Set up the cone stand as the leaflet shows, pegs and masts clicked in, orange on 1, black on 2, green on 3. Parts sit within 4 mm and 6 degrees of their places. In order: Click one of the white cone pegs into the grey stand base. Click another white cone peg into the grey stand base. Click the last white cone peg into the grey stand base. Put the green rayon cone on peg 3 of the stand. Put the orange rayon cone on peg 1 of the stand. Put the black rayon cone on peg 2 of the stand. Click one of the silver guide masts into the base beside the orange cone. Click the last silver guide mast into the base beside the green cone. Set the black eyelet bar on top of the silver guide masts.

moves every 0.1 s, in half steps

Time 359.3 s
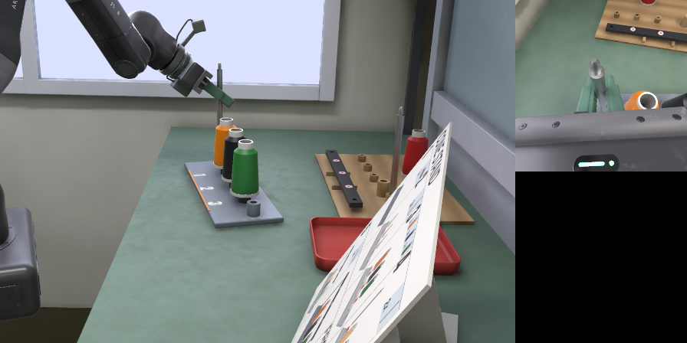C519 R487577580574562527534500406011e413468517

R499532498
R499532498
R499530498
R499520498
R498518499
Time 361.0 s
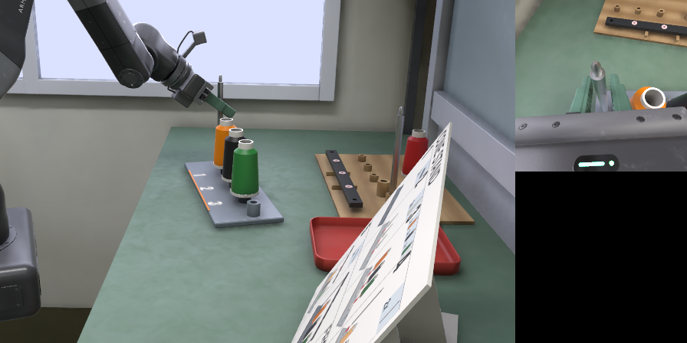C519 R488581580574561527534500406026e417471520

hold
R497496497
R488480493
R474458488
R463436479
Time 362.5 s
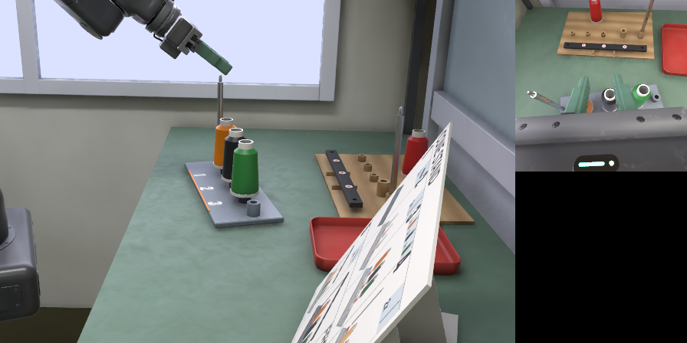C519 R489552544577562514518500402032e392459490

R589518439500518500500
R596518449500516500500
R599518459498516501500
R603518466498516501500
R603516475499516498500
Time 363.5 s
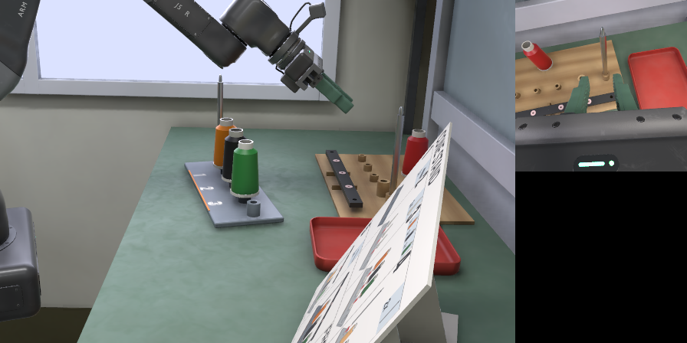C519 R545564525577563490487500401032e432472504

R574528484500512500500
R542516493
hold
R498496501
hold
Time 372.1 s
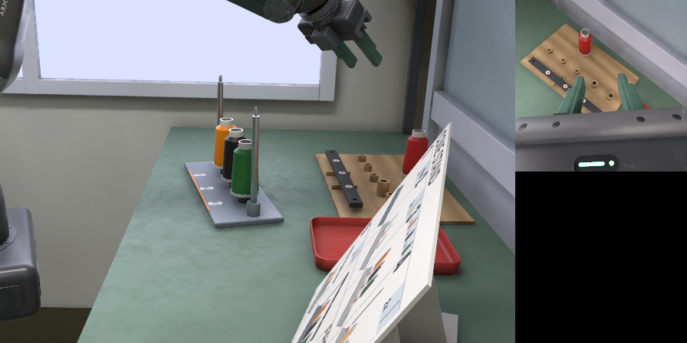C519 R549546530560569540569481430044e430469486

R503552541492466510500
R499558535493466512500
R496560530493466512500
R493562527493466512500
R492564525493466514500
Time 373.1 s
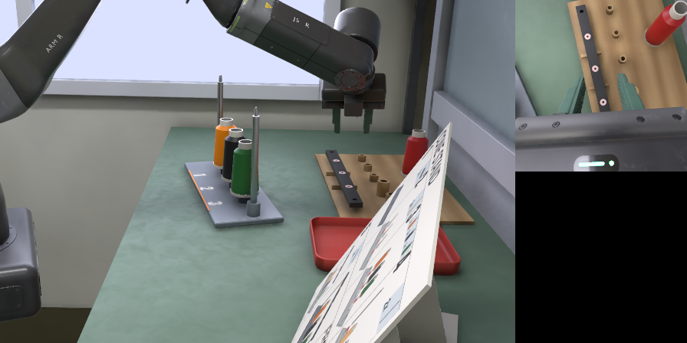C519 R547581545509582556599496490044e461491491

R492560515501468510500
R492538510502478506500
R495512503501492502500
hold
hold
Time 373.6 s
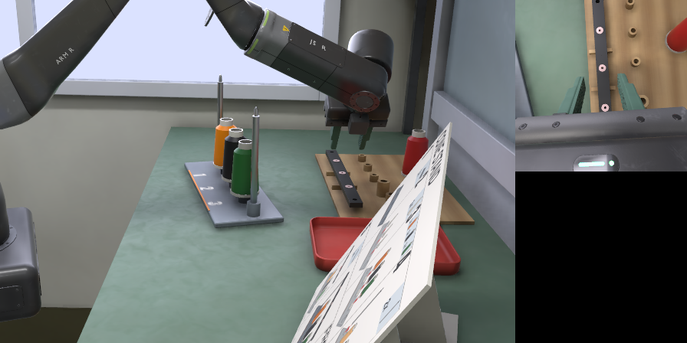C519 R546588547498582557600500503044e468499492

R500528523
R499556544
R498572548
R498572538
R497558521
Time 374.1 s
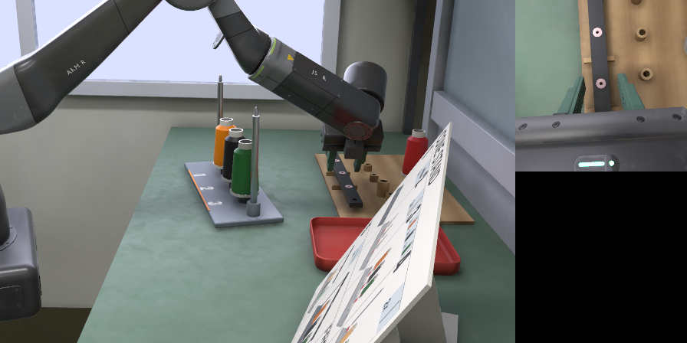C519 R546604557498582557600500503044e473507497

R498536507
R498516499
hold
hold
R498498501500500500460
R498498501500500500460
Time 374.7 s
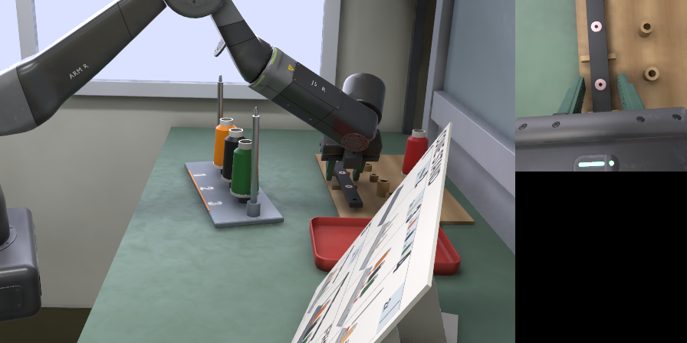C519 R546608557498582557600500503044e474510498

R498500501500500500460
R498500501500500500464
hold
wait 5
R498482499
R498462499
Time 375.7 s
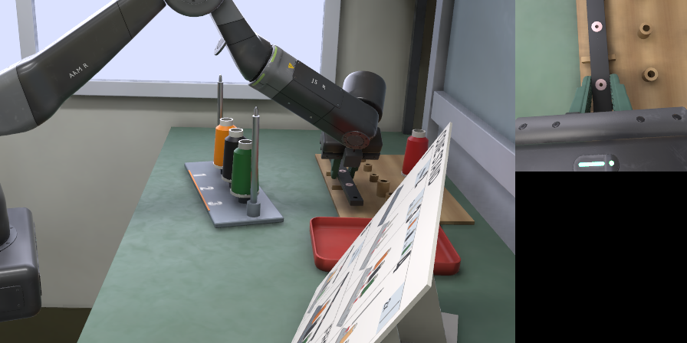C519 R546606557498582557600500503024e474509498

R496438499500498500500
R492420500500496500500
R487408497500494500500
R478404495500492500500
R467406492500492500500
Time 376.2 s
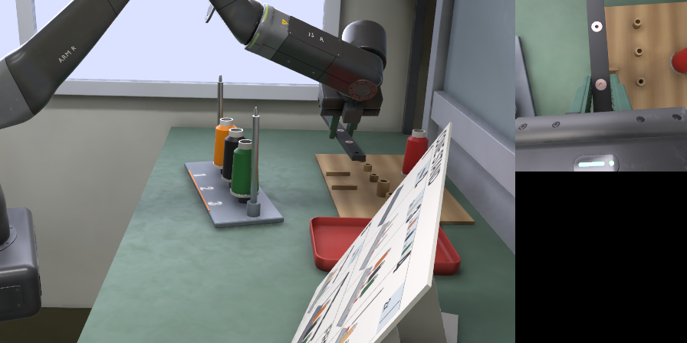C519 R542583556495582557600500508024e467499496

R456410491500492500500
R443420488500492500500
R432430487500492500500
R421442484501490502500
R412452482500490500500
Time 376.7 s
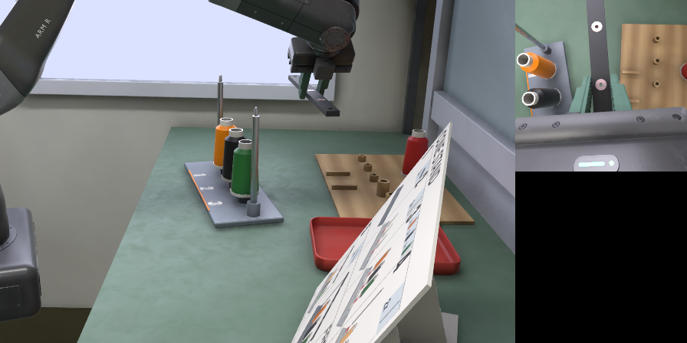C519 R525564552491582557599500516024e451482493

R406464482500492500500
R404474480500492500500
R403486478501490502500
R403492478501490502500
R410498481500492500500
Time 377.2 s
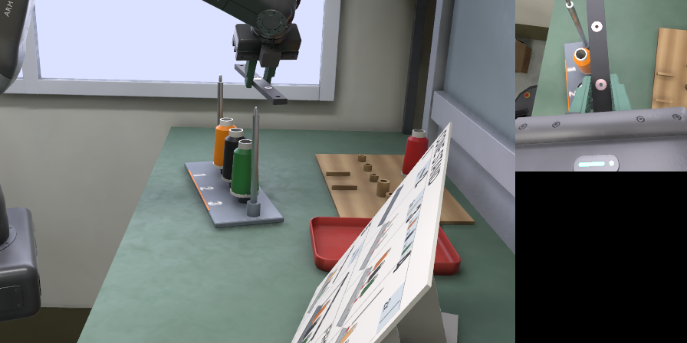C519 R498559547487582556597499523024e431469489

R426500485498494501500
R456500491
hold
hold
hold
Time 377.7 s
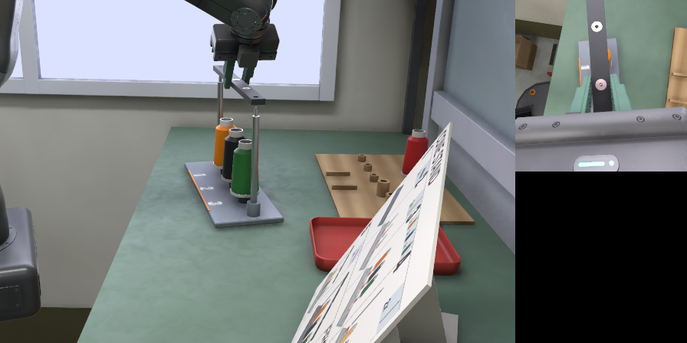C519 R491559545485582555597500525024e424466488

R498502499502500499500
R498506499
R498510501
R498514501
R498516499
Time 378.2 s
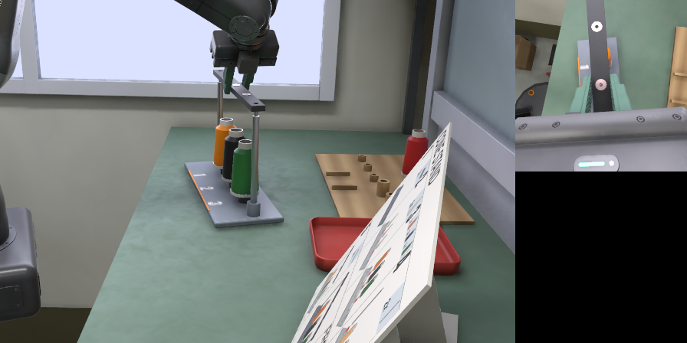C519 R491562545485582556597500525024e425466488

R498516499
R498514501
R498508501
R498502499
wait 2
R498502501500500500516
hold
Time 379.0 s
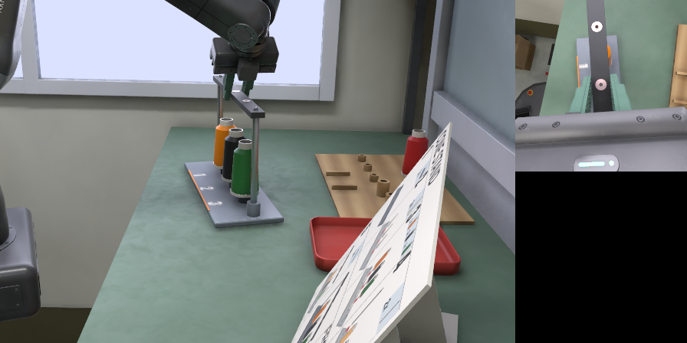C519 R491564545486582556597500525024e426467489

hold
hold
hold
hold
R498482499
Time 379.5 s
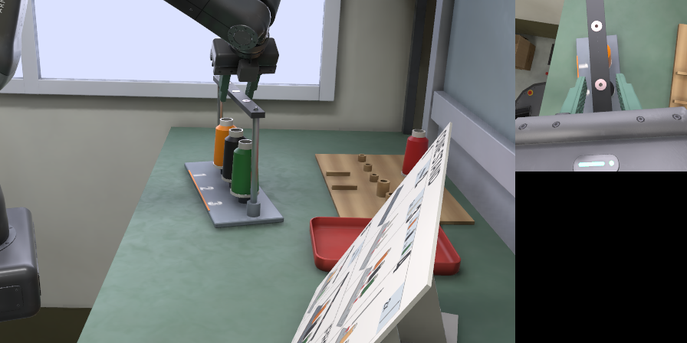C519 R491565545485582556597500525040e426467489

R495452497
R488432485
R477430467
R468436451
R459446440
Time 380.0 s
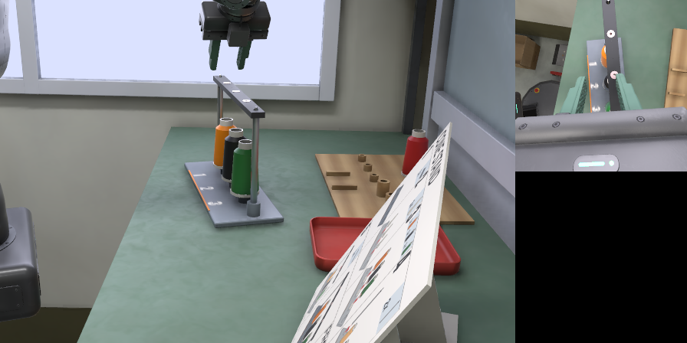C519 R486547537486582556597499525040e415463485

R456456437
R459466440
R470478458
R485492481
hold
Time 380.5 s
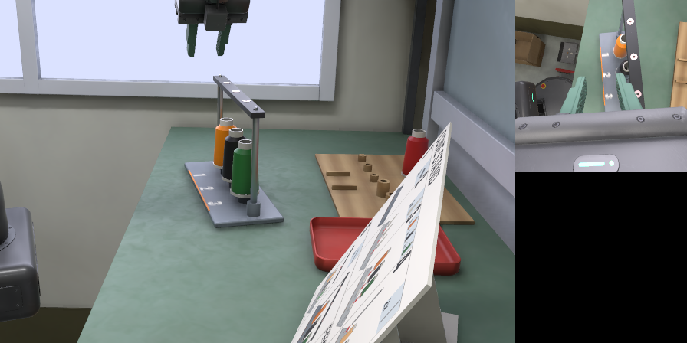C519 R478541526486582556597500525040e402460482

R501500502
hold
hold
hold
hold
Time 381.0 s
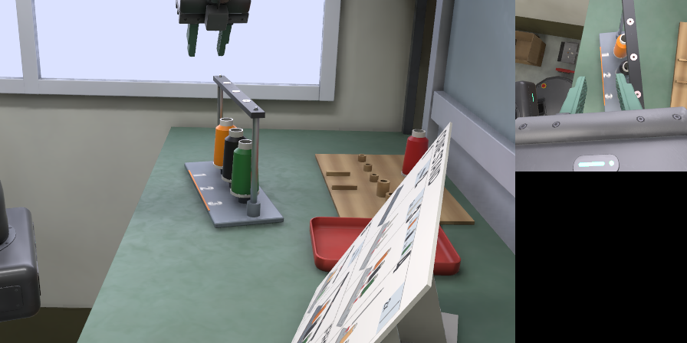C519 R478541526486582556597500525040e402460482

hold
hold
hold
hold
hold
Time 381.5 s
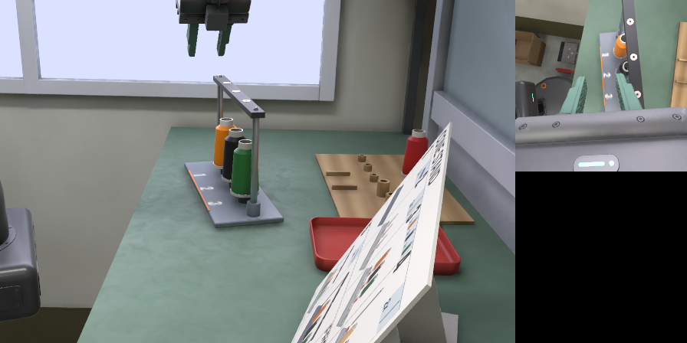C519 R478541526486582556597500525040e402460482

done
